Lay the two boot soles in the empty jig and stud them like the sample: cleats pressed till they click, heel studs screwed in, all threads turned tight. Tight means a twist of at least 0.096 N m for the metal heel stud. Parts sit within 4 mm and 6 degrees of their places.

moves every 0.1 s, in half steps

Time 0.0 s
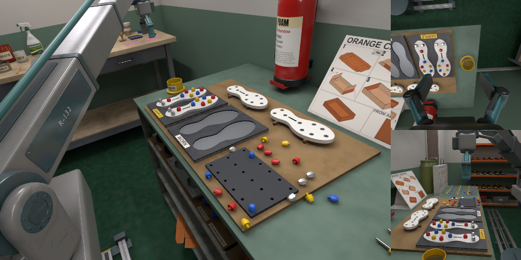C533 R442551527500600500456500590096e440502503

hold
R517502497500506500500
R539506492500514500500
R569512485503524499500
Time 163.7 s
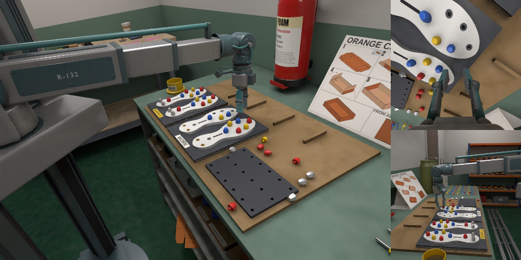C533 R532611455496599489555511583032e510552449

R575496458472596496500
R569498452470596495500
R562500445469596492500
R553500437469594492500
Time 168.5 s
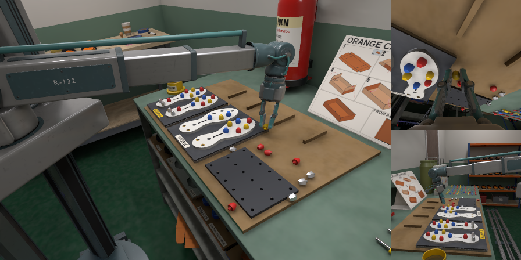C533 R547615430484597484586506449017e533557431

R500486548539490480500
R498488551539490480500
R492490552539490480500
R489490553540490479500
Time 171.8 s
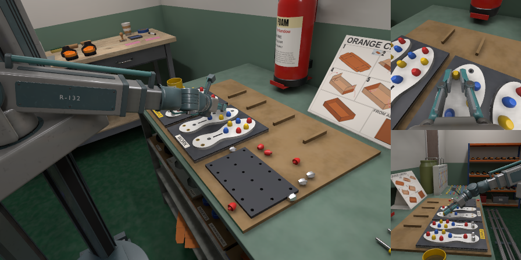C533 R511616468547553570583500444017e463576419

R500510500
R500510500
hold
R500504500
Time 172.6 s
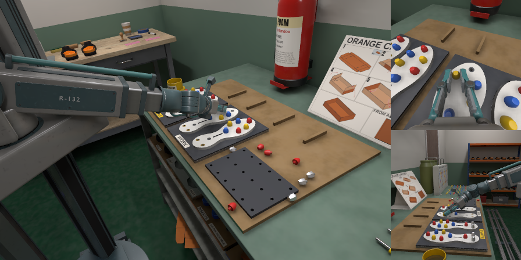C533 R510617468547553571583500444021e463578418

hold
R503502499
R502498501494500506500
R501488503481500514500
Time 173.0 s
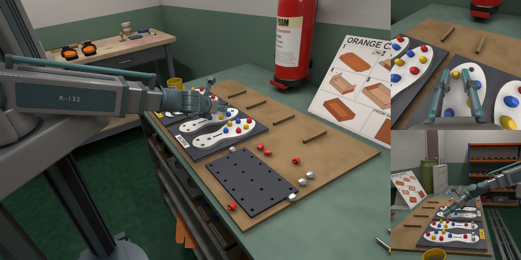C533 R511617468547555570583500444026e463577419

R501480503469500522500
R501474503461500527500
R502474501458500528500
R504476501459500526500
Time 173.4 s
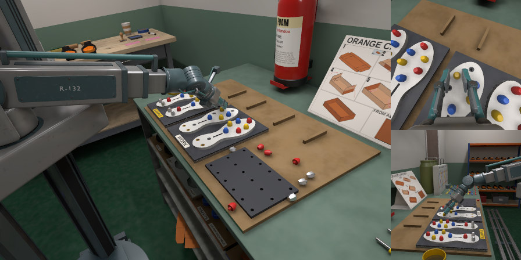C533 R511613469538572558583501445026e468566425

R504480501459500526474
R504488501459502526500
R504496501459502526500
R502502504458500528500
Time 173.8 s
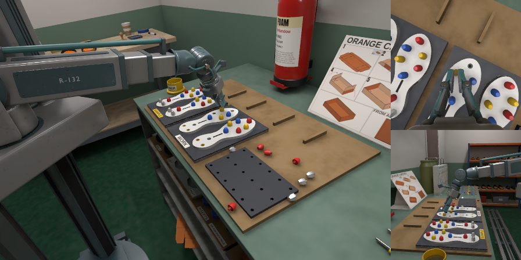C533 R511611469524590535583500444002e475556435

R502502504458500528500
R502502504458500528500
R504502505459500526500
R504504505461500527500
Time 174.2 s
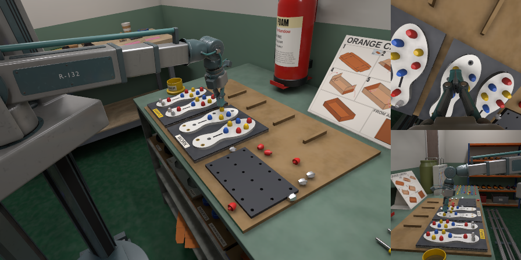C533 R512611470508599512583500444000e485552448

R502508504467500521500
R501512503480500513500
R500516500491500506500
R500518500
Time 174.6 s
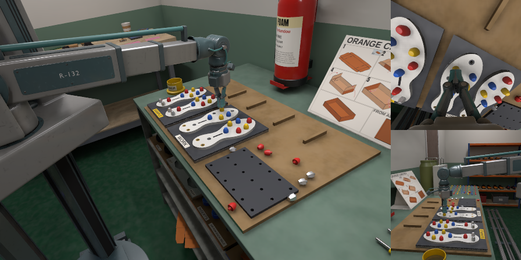C533 R512613470500600500583500444000e491553456

R500518500
R500520500
R500526500
R500532500
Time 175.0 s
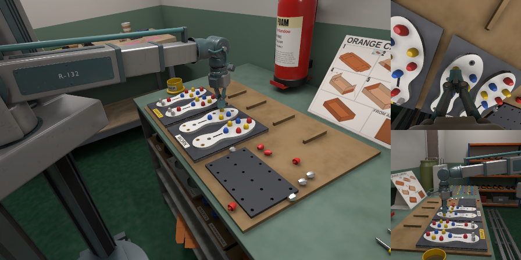C533 R512614470500600500583500444000e491554456

R499532502
hold
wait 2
R499514502
R499496497499500502520
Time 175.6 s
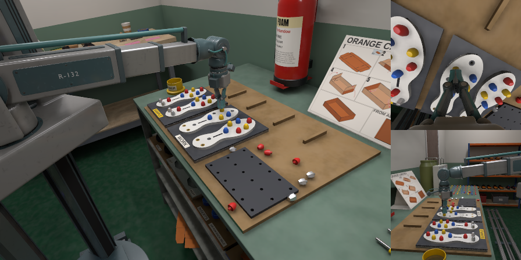C533 R512614470501600500583500444000e491555456

R500482481497500501500
R500468457497500498500
R498462422491500499500
R500468395486500500500
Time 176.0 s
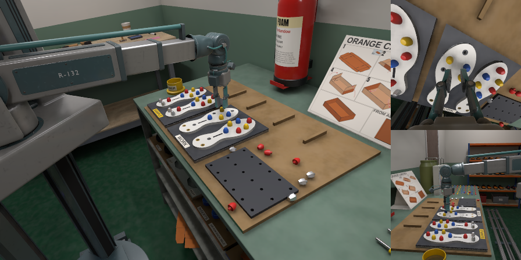C533 R512610464501600498583498444020e490551452

R499478377482502502500
R499484370478504505500
R498488367477504506500
R498492367477504509500
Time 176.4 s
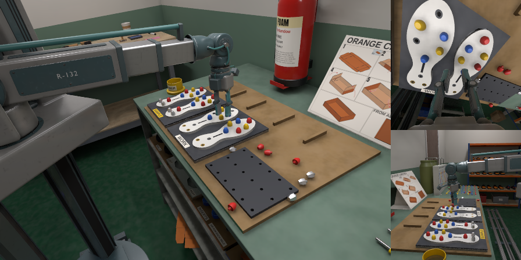C533 R512607442499599486582493443026e490548439

R499494366477506509500
R498496367479506510500
R498498367478508512500
R497500366479508515500
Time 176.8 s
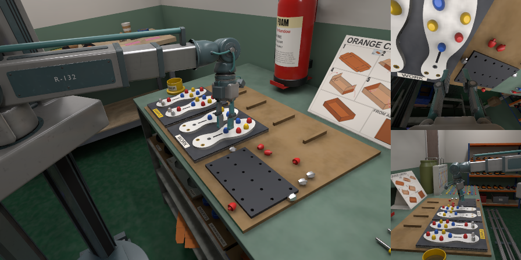C533 R511606416491596473580491441026e493549425

R497502366479510515500
R498502367477510516500
R497504369479512517500
R497506369480512520500
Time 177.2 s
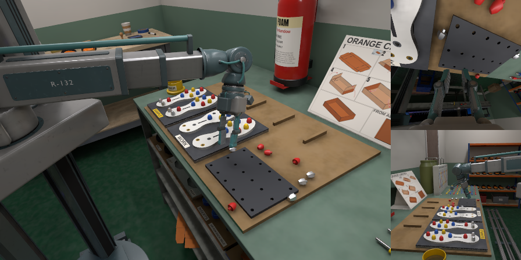C533 R511606394479590463577492437026e498552410

R497510369481514521500
R497514369481514521500
R497518369482514524500
R497522374484514525500
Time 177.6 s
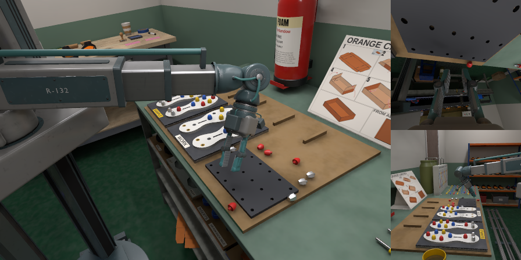C533 R510609371464582456572495431026e505557395

R498526386486514525500
R499532403487512523500
R498532434491508518500
R499530461495506511500
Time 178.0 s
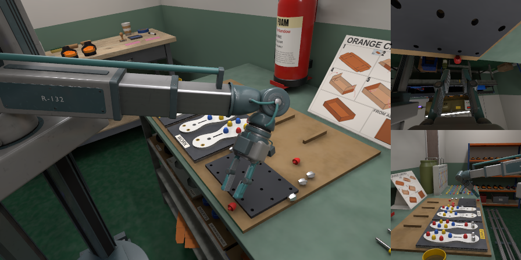C533 R509614355451574454568499427026e512566381

R499520483
hold
hold
hold
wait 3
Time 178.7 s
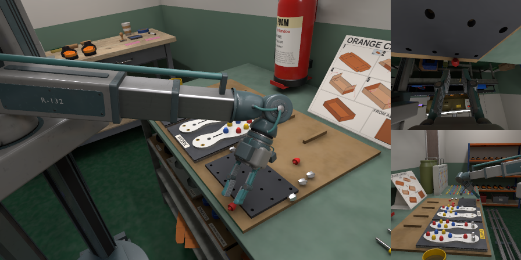C533 R509616354450573454567500426026e514569380

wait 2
R502516501
R502530501499498502500
R502536501
R502532501
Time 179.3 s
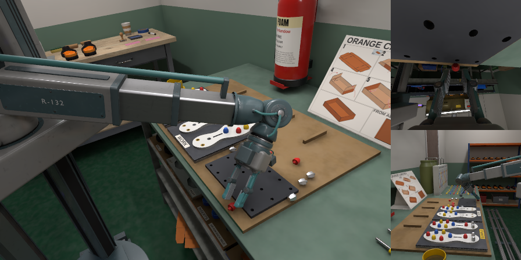C533 R510620354450573454568500426026e514572380

R502524501
R499518502
hold
hold
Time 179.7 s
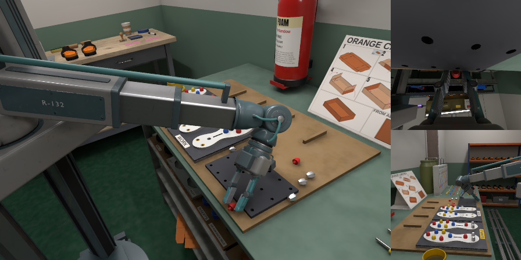C533 R510623354450573453568500426026e514575380

hold
R502502501502500501474
hold
hold
hold
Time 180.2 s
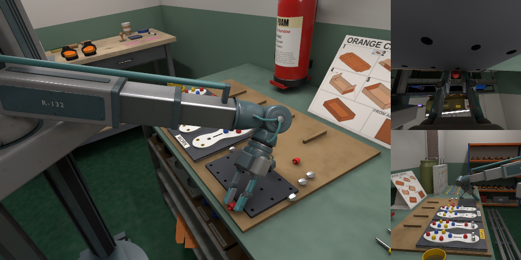C533 R510623354449573453568500426018e514575380

R500502500
hold
hold
hold
R500496500
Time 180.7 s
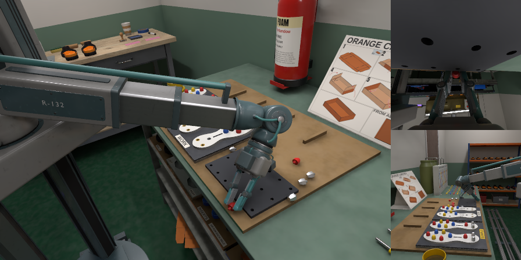C533 R510623354449573454568500427017e514575380

R501488503503500499500
R500476507509498494500
R497464515517496492500
R494464524527490489500
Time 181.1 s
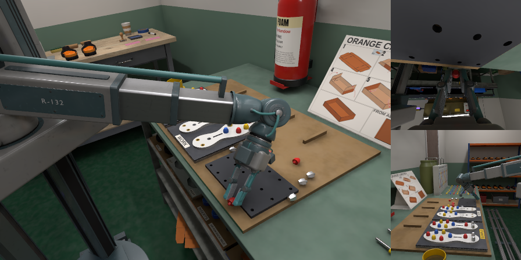C533 R510619356452577458569503428017e513571380

R493466536535488487500
R492474542538484486500
R491478547540484486500
R492482549540482486500
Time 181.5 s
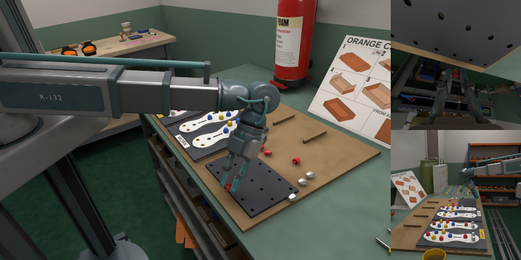C533 R508614363462588472576512436017e506561379

R491484551540482486500
R489486553540482486500
R488490554540482486500
R489490557540482486500
